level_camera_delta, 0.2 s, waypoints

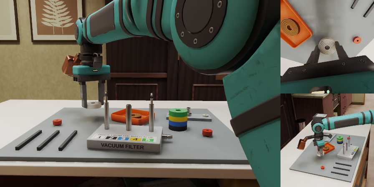R -155 157 735, 0 100 0, -79 0 -61, 49. Base. Camera 231, 0 17 99, 100 0 0

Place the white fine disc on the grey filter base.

R527447464500500500490 B500500500
